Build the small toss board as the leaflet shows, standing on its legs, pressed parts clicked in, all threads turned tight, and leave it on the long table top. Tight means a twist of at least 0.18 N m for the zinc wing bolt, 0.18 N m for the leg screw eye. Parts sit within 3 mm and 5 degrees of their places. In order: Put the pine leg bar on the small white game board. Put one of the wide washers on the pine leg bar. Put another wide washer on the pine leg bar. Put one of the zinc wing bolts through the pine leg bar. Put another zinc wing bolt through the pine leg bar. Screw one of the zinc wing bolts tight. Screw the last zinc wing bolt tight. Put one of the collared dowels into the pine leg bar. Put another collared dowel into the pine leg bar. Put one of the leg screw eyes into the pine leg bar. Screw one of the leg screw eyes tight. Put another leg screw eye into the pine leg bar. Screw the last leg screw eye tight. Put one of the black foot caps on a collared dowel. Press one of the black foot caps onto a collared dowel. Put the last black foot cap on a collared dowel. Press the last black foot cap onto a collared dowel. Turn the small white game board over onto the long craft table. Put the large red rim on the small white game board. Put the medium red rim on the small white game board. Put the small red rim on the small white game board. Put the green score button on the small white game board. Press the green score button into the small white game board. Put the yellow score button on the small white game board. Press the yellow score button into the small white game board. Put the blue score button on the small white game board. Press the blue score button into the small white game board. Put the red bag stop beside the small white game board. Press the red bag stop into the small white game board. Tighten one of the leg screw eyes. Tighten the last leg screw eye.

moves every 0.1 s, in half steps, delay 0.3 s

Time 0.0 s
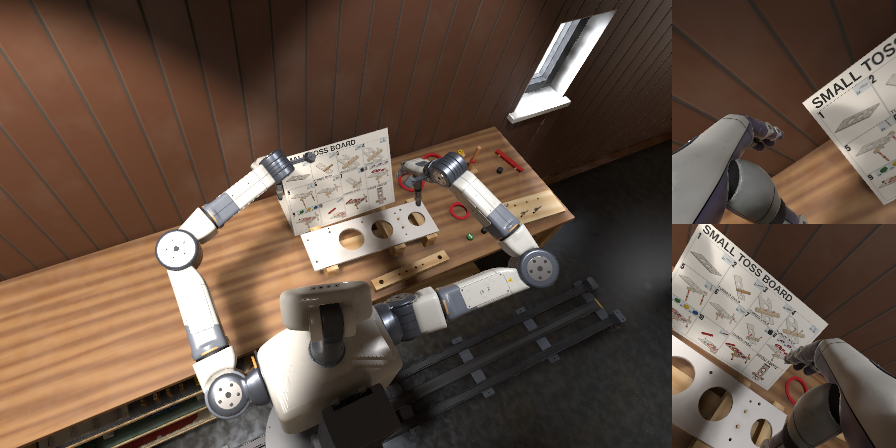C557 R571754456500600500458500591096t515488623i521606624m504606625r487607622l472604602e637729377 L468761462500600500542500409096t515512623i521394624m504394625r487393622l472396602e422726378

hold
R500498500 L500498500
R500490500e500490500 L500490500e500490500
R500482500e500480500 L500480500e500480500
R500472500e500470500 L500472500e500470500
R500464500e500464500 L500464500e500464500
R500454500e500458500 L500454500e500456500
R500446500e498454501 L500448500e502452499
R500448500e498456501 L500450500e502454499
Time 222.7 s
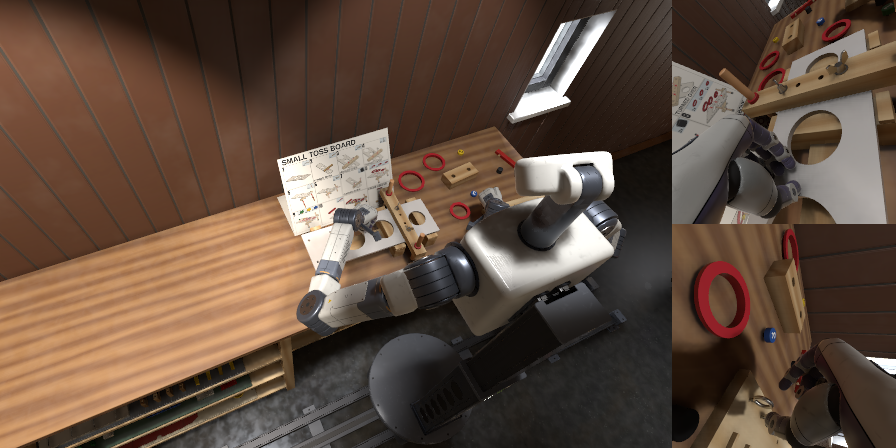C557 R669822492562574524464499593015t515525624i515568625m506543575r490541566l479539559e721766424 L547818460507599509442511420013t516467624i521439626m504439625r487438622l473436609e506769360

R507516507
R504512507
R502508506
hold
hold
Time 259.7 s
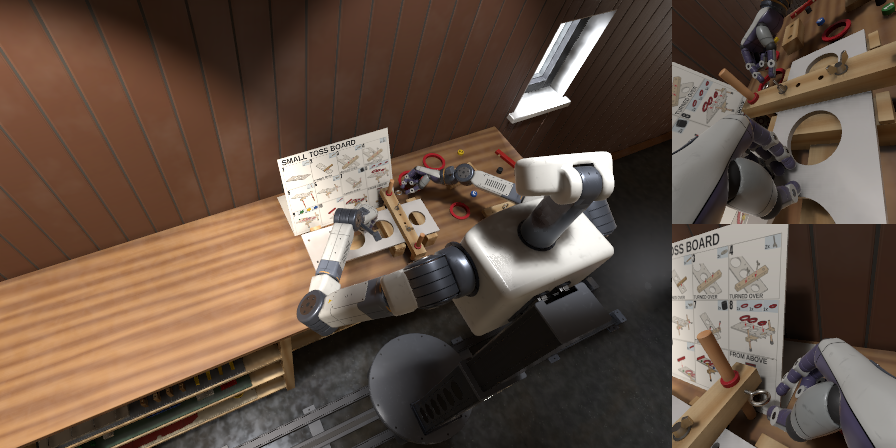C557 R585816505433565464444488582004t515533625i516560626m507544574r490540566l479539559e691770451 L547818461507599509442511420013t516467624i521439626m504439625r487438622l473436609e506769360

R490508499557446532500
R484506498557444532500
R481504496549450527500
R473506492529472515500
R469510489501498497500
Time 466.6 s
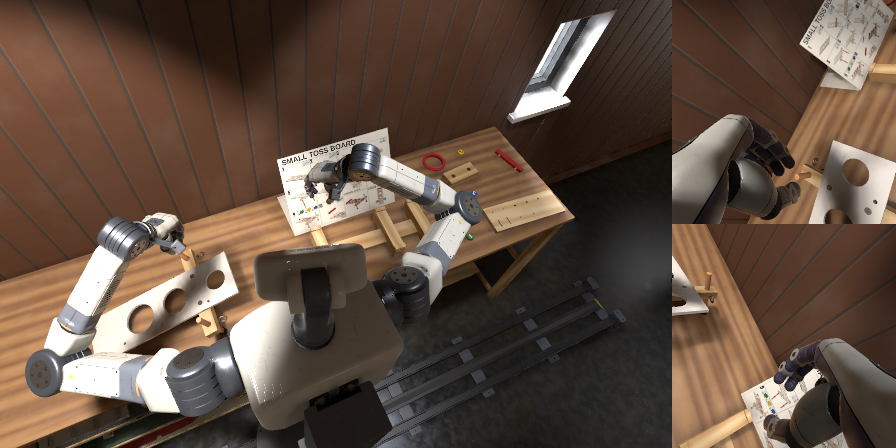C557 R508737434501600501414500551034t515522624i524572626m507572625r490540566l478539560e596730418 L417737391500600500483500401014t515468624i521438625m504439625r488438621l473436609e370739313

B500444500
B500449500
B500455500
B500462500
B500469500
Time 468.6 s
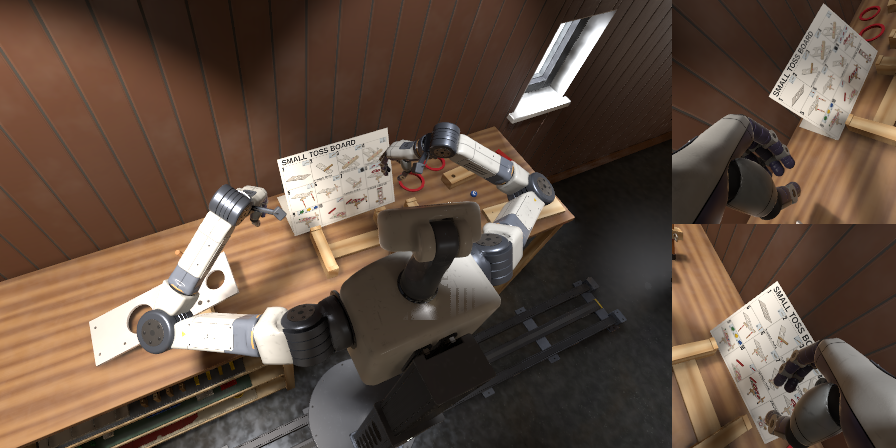C557 R559745462501600501417501556028t515527624i524569625m507570625r490541565l479539559e652732438 L464738413500600500483500401014t515468624i521438625m504439625r488438621l473436609e420739337

R552594571502520499500
R552594571502520499500
R552592571503520501500
R553594573501520502500
R552592571501520502500
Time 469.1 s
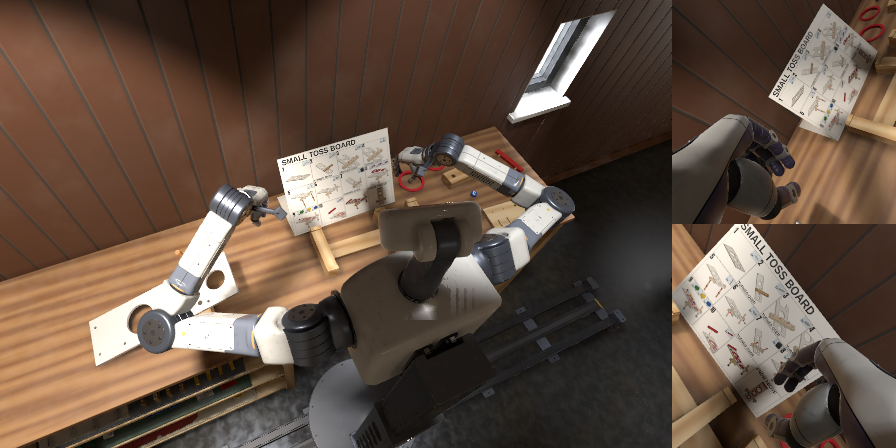C557 R573769480501600500428501570031t515524624i524570625m507570625r490541566l479539560e663733427 L464738413500600500483500401014t515468624i521438625m504439625r488438621l473436609e420739337

R552594571502520499500
R552594571502520499500
R550594572500520500500
R550594572501520502500
R550592572503520501500
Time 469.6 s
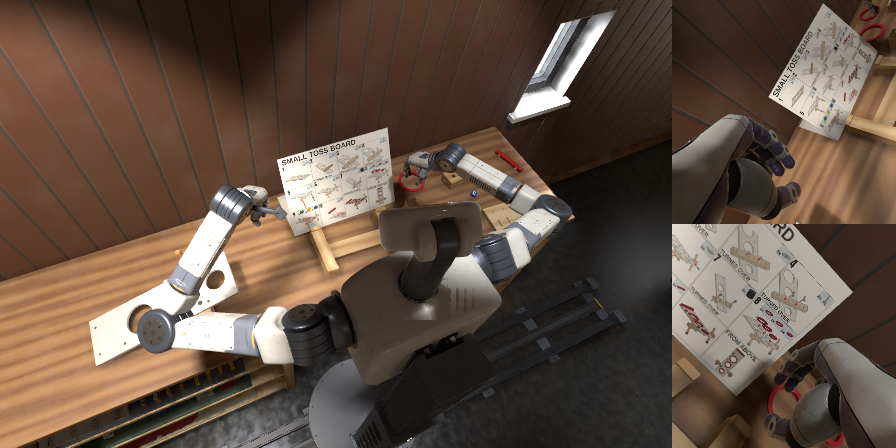C557 R587793499501600501441500581031t515524624i524570625m507570625r490541566l479539560e663738424 L464738413500600500483500401014t515468624i521438625m504439625r488438621l473436609e420739337

R549588566502518499500
R537568552502514499500
R523546538503510501500
R509522521503506501500
R503508508
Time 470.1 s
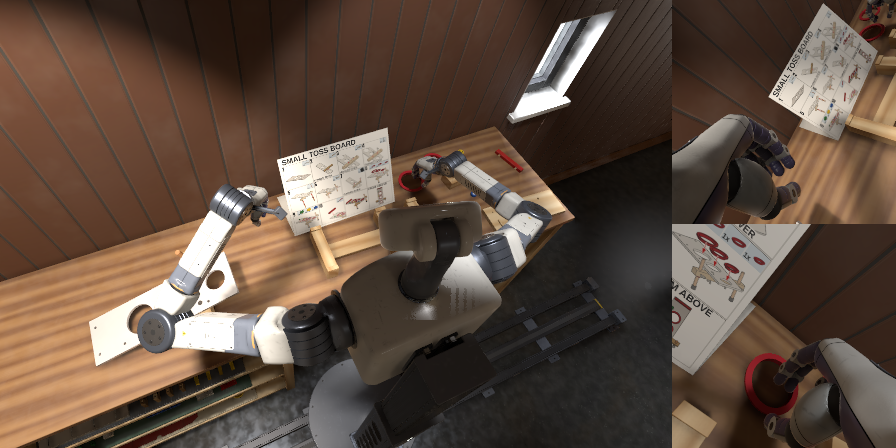C557 R601817516501600500456500590031t515524624i524570625m507570625r490541566l479539560e655749426 L464738413500600500483500401014t515468624i521438625m504439625r488438621l473436609e420739337

hold
hold
hold
hold
hold
R497498499
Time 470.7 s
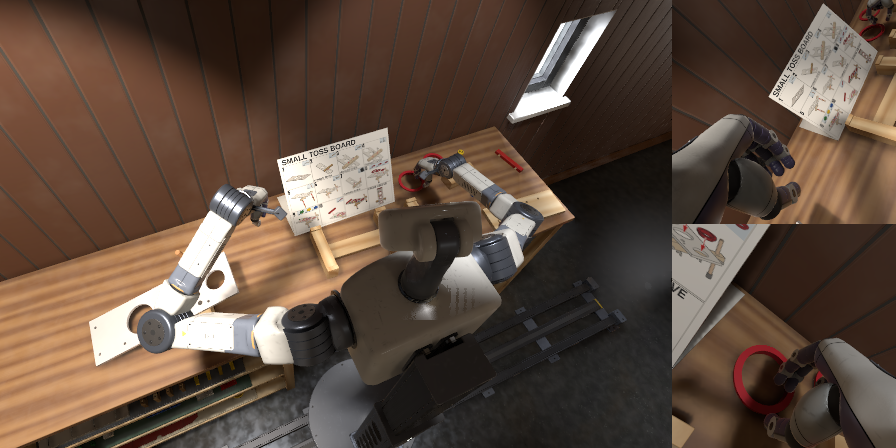C557 R603821520501600501459499591031t515524624i524570625m507570625r490541566l479539560e651752428 L464738413500600500483500401014t515468624i521438625m504439625r488438621l473436609e420739337

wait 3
R500508500
R497516499
R496528498e492506503
R495536496
R496538498
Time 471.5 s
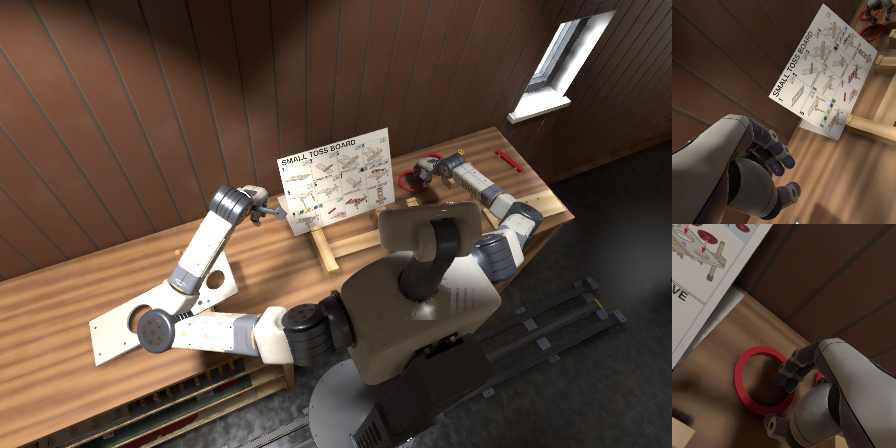C557 R603821520501600501459499591031t515524624i524570625m507570625r490541566l479539560e651753428 L464738413500600500483500401014t515468624i521438625m504439625r488438621l473436609e420739337

R497532499
R500528500
R499526498
R499520498
R500512500
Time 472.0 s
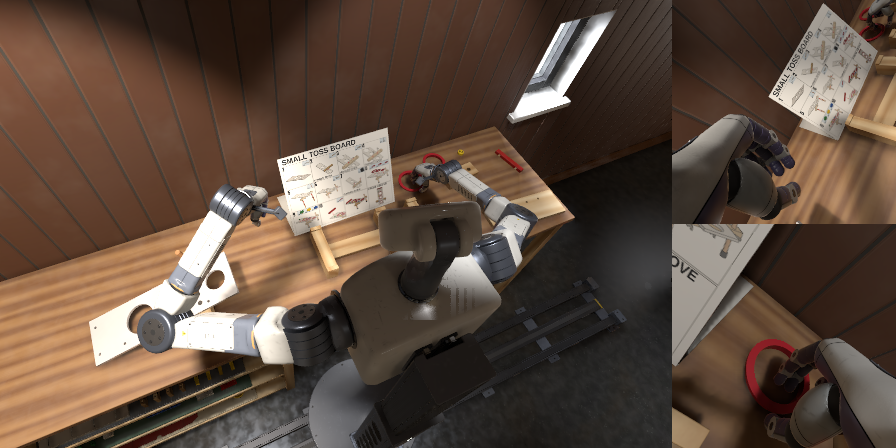C557 R602830520501600501459499591031t515524624i524570625m507570625r490541566l479539560e648755428 L464738413500600500483500401014t515468624i521438625m504439625r488438621l473436609e420739337

hold
R500502500
Rt500505500i500495500m500496500
hold
Ri500495500m500496500
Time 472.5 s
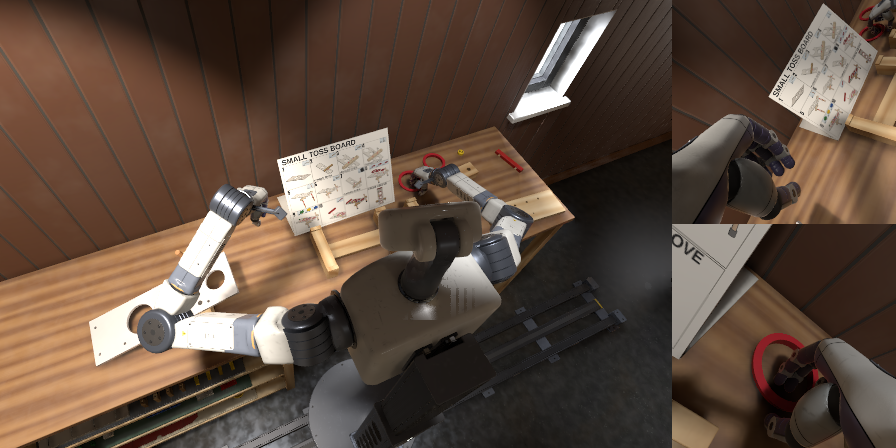C557 R602834519501600501459499591031t515524624i524570625m507570625r490541566l479539560e646757428 L464738413500600500483500401014t515468624i521438625m504439625r488438621l473436609e420739337

Rt500504500i500495500m500496500
Ri500495500m500496500
Rt500503500i500495500m500496500
Rt500503500i500494500m500496500
Rt500504500i500494500m500496500
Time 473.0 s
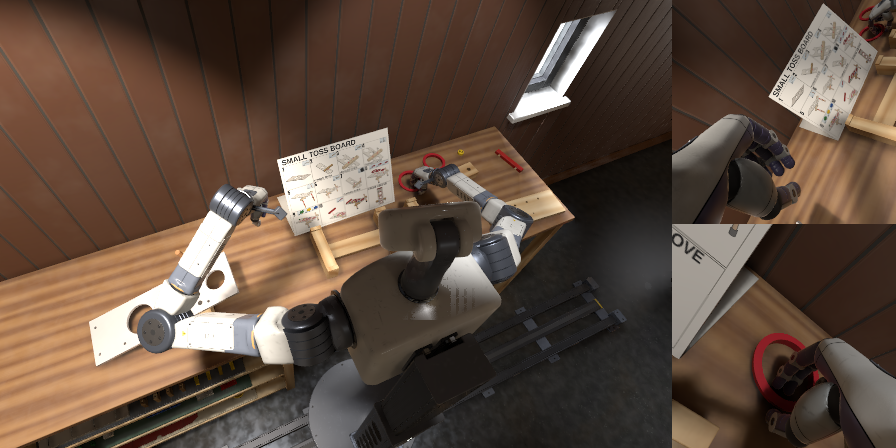C557 R602834519501600501459499591021t515529624i524564626m507565625r490541566l479539560e646757428 L464738413500600500483500401014t515468624i521438625m504439625r488438621l473436609e420739337

Rt500504500i500494500m500496500
Rt500502500i500497499m500495500
Rt500499500i500499499m500495500
Rt500501499i500498499m499500500
Rt501509498i499495499m499499499r500500499l500500499
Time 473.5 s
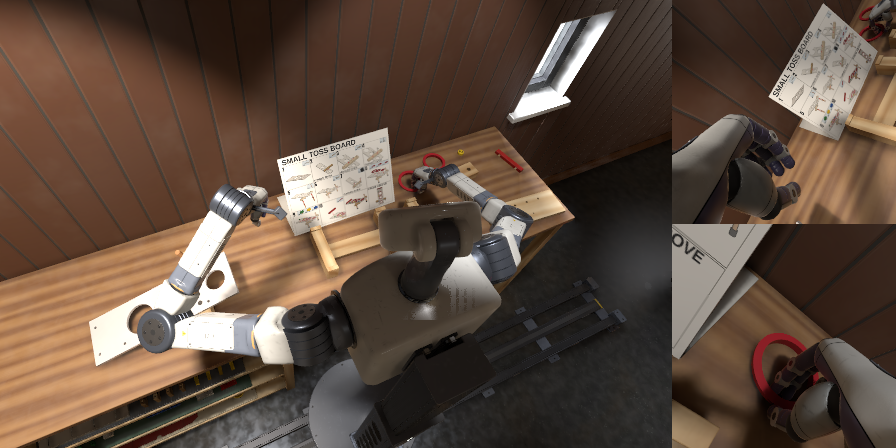C557 R602834519501600501459499591010t515533624i524557626m507559625r490541566l479539560e646757428 L464738413500600500483500401014t515468624i521438625m504439625r488438621l473436609e420739337

Rt501516495i498492498m499496497r500500497l500500497
Rt502519494i498490497m500493497l501500497
Rm500493496r500500497
Rr500500497l501501498
Rt502517494l501500498
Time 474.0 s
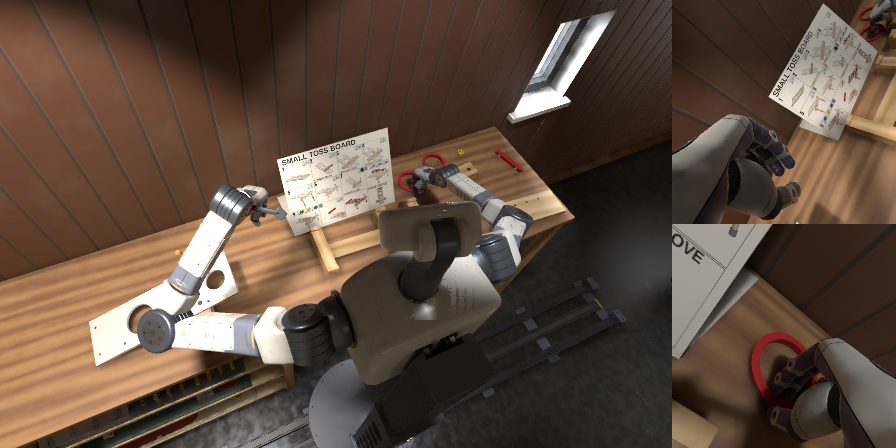C557 R602834519501600501459499591007t515534624i524555626m506557625r490541565l478539558e646757428 L464738413500600500483500401014t515468624i521438625m504439625r488438621l473436609e420739337

Rm499493497r500500497l500500498
Rl500500498
R500496500r500501497l500500498
R500488500
R499472498r500501498l500501498
R497452495500498500500
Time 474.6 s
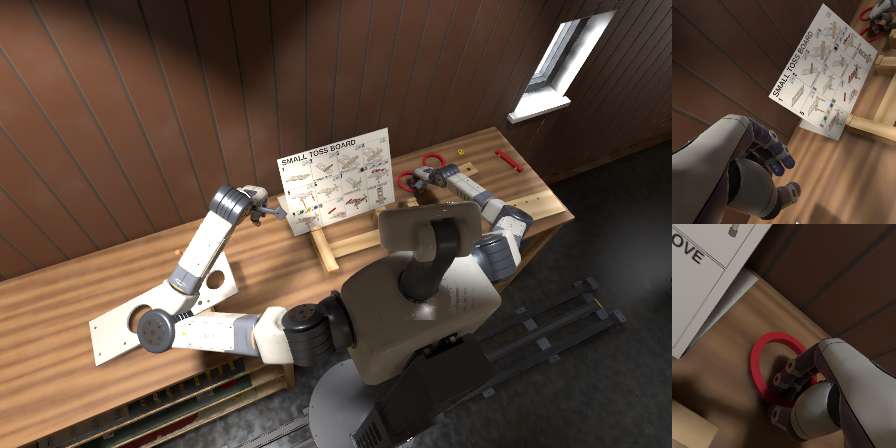C557 R602834519501600501459499591006t515534624i525555626m506557625r490540560l479540554e646757428 L464738413500600500483500401014t515468624i521438625m504439625r488438621l473436609e420739337

R491426489499496498500i497490496r500501498
R480402480499492498500
R472386473499490498500l500501499
R470378469501490497500
R469374468501488497500
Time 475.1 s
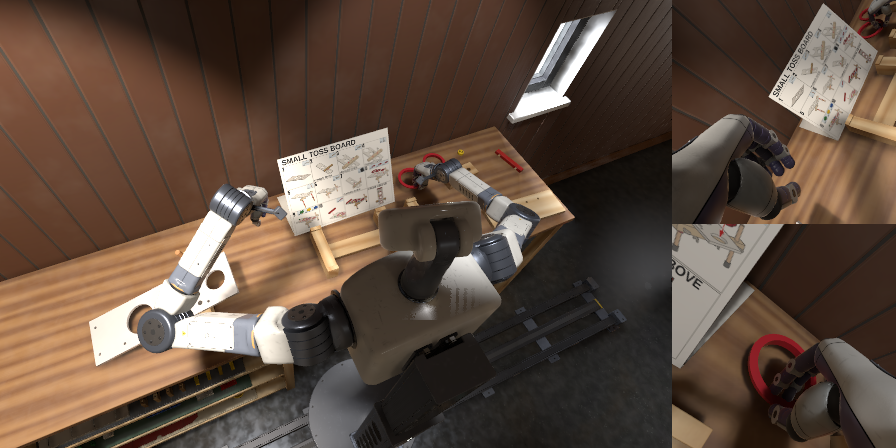C557 R601824518502600501458500591006t515535624i524555626m506557625r490542557l478541552e650753428 L464738413500600500483500401014t515468624i521438625m504439625r488438621l473436609e420739337

R470376469498488497500
R470376469498488497500
R469374468498488497500e510454512
R467380464498488497500
R462388460498486497500
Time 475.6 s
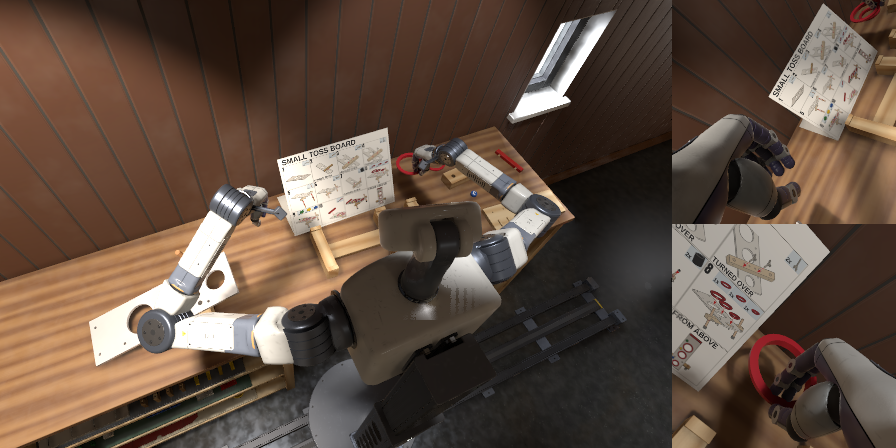C557 R593794511504600502449501586006t515535624i524555626m506557625r490542556l478542551e659742427 L464738413500600500483500401014t515468624i521438625m504439625r488438621l473436609e420739337

R449416448499480496500
R431452428498472494500
R417484414497468492500
R410496408498466489500
R408500405498464489500
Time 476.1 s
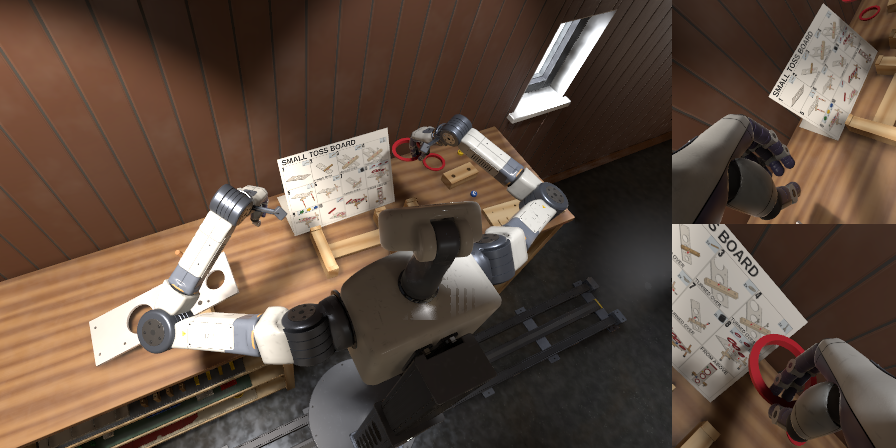C557 R584765501508600502439503579006t515535624i524555626m506557625r490542556l478542551e659733431 L464738413500600500483500401014t515468624i521438625m504439625r488438621l473436609e420739337

R407500403498464489500
R409502402499464491500
R410502404499464491500
R409502402499464491500
R410502404498464489500
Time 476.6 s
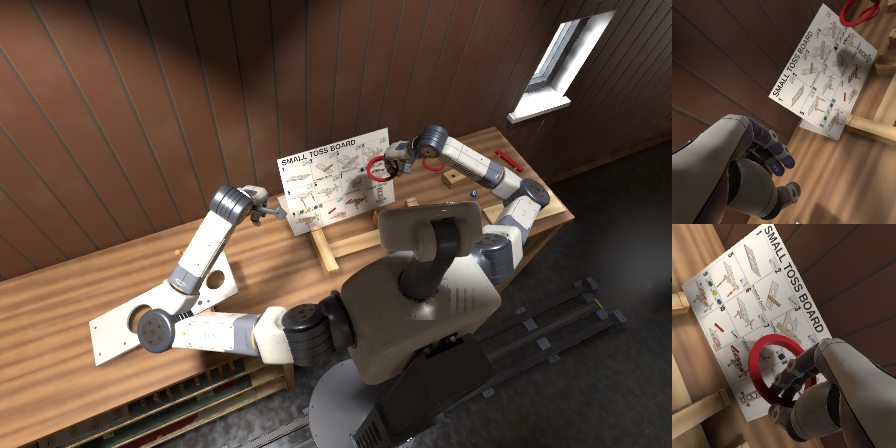C557 R562763477515599504419510557006t515535624i524555626m506557625r490542556l478542551e649738438 L464738413500600500483500401014t515468624i521438625m504439625r488438621l473436609e420739337

R409502402498464489500
R411502405499466491500e395506529
R420502416499470491500e400504523
R441500436500476493500
R465500461499486496500
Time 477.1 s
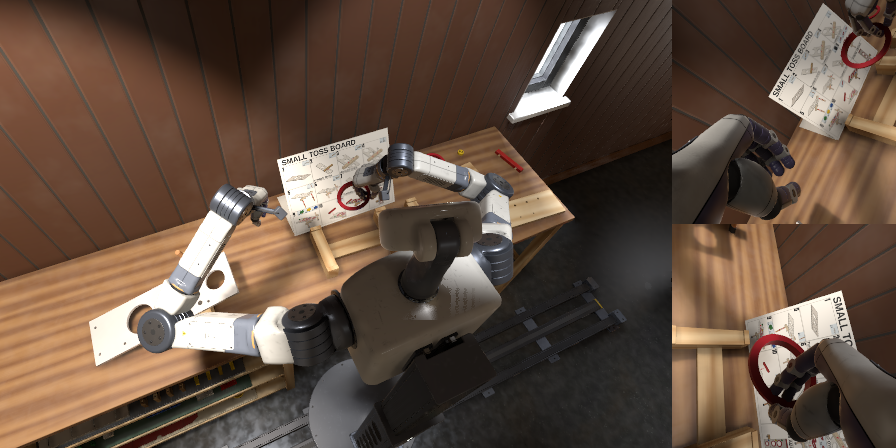C557 R539764453522597510406518529006t515535624i524555626m506557625r490542556l478542551e627744447 L464738413499600500483500401014t515468624i521438625m504439625r488438621l473436609e420739337

R487500484500494500500
hold
R503500501498500501500
hold
hold
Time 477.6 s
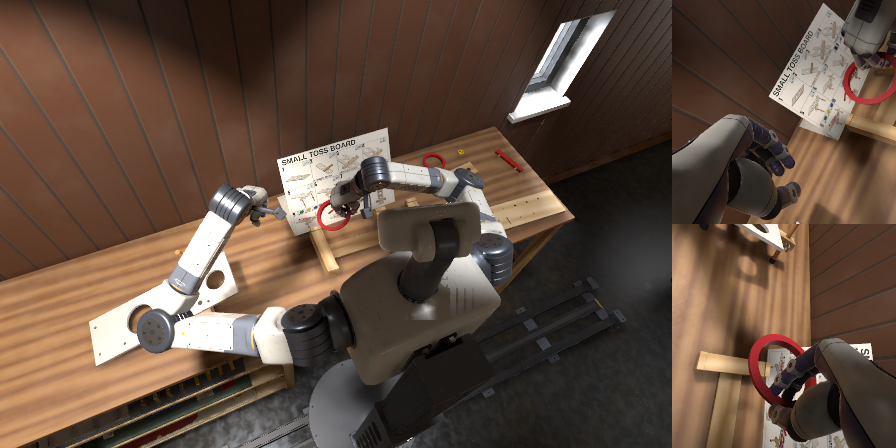C557 R525764439525596514404524512006t515535624i524555626m506557625r490542556l478542551e609744450 L464738413500600500483500401014t515468624i521438625m504439625r488438621l473436609e420739337

hold
R500492500e500490500 L500492500e500490500
R500476500e500476500 L500476500e500474500
R500458500e498460501 L500458500e501460502
R500446500e497452502 L500446500e499452506
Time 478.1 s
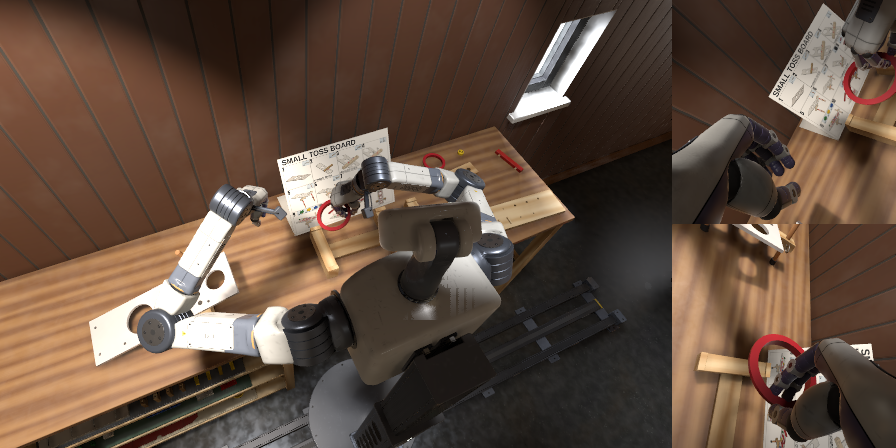C557 R525764439525596514403523512006t515535624i524555626m506557625r490542556l478542551e610745450 L464738413500600500483500401014t515468624i521438625m504439625r488438621l473436609e420739337

R500448500e497454502 L502448499e499454506
R500456500e498458501 L500456500e499458503
R500462500e500460500 L500462500e502462499
R500460500e500460500 L500460500e502460499
R500460500e500458500 L500460500e501458497
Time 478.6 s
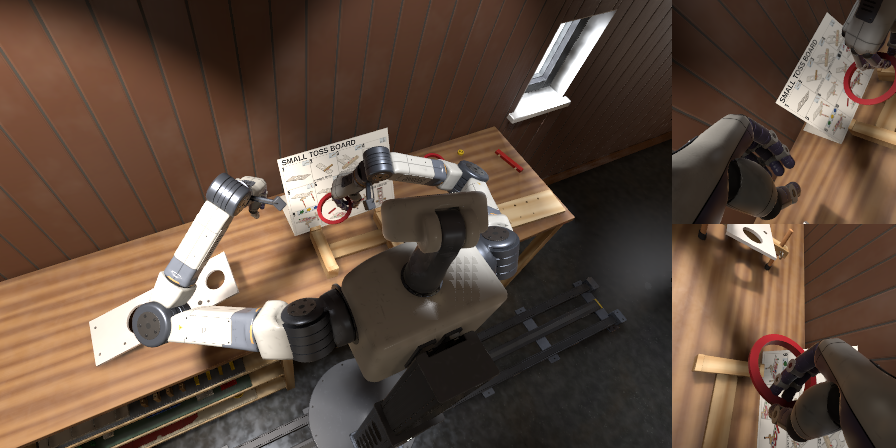C557 R526754439525596514403523512006t515535624i524555626m506557625r490542556l478542551e609735450 L464727413500600500483500401014t515468624i521438625m504439625r488438621l473436609e420729338

R500462500e502460499 L500462500e501460497
R500472500e505466497 L500472500e502464492
hold
hold
hold
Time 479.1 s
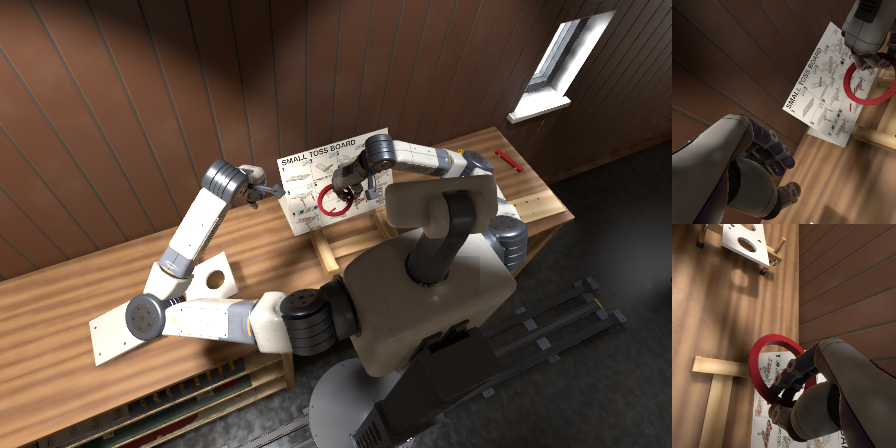C557 R526743439525596514403523512006t515535624i524555626m506557625r490542556l478542551e609725450 L464717413500600500483500401014t515468624i521438625m504439625r488438621l473436609e420719338

hold
Ri497489496m500493497r499501500
hold
B499503500
B499510500
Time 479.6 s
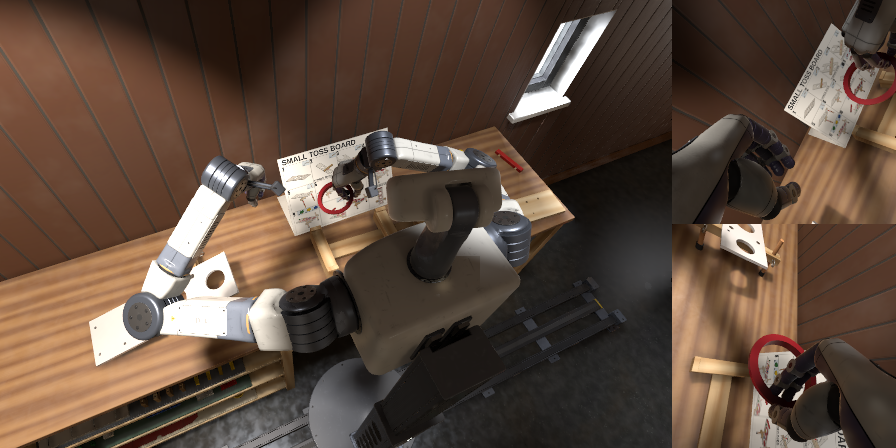C557 R525742439525596514403523512006t515535624i524555626m506557625r490542556l478542551e610722450 L464715413500600500483500401014t515468624i521438625m504439625r488438621l473436609e420716337

B501518500
B501527500
B499536500
B499544501
B500550501
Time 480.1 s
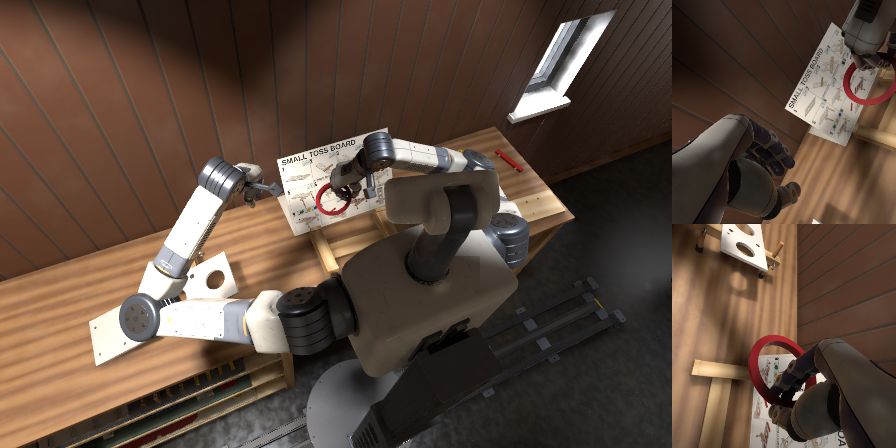C557 R523742437524596514403523512006t514535624i523555626m506557625r489543556l478542551e606722448 L462715412499600500483500401014t515468624i521438625m504439625r488438621l473436609e416716335

B500556500
B500561500
B500564500
B500567500
B500569501
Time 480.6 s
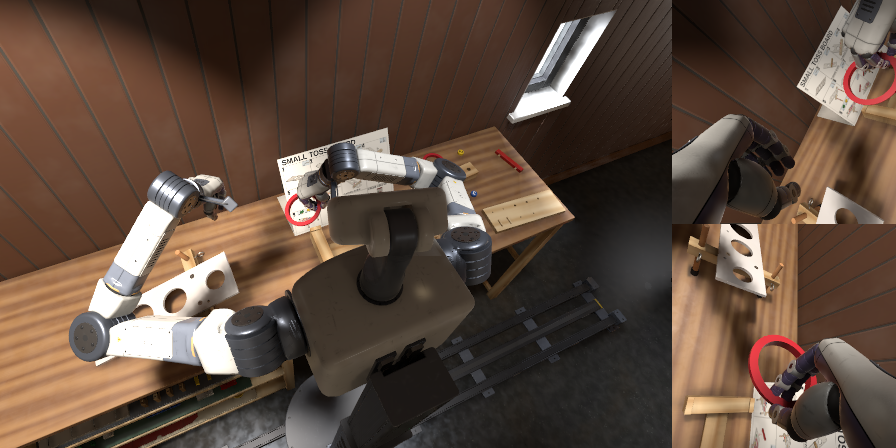C557 R500742426524596514403523511006t514535624i523555626m506557625r489543556l478542551e583722438 L438715401499600500483500401014t515468624i521438625m504439625r488438621l473436609e394716324

B500569501
L499500498 B500567500
B500564500
B500562501
B500558501
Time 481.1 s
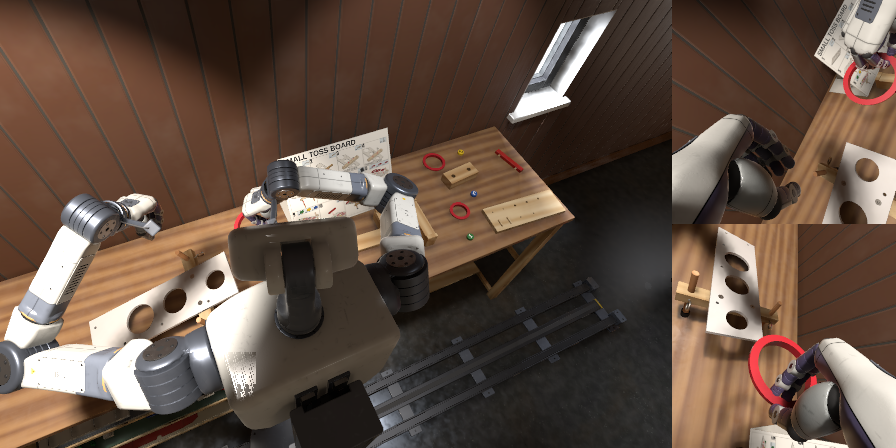C557 R465742411525596514403523511006t514535624i523555626m506557625r489543556l478542551e549722422 L404715385500600500483500401014t515468624i521438625m504439625r488438621l473436609e360716309

B500552500
B500545500
B500537500
B500529500
B500521500
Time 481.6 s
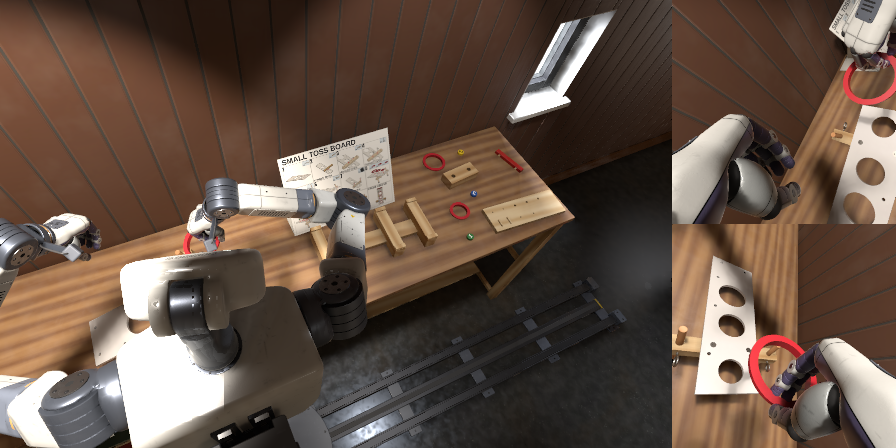C557 R435742397525596514403523511006t514535624i523555626m506557625r489543556l478542551e519722409 L373715371500600500484500401014t515468624i521438625m504439625r488438621l473436609e330716294

B500513500
hold
hold
hold
Rt502516495i499489495
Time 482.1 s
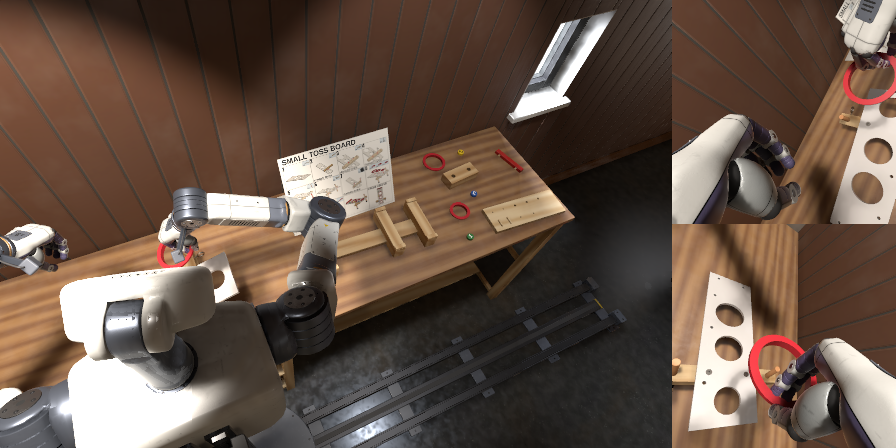C557 R421742391525596514403523511006t514535624i523555626m506557625r489543556l478542551e506722402 L360715365500600500484500401014t515468624i521438625m504439625r488438621l473436609e317716288

hold
hold
R487516494 L493522497501500497500
R476536489 L492546498502500496500
R458564480t504517494i498491496 L486582497503498493500
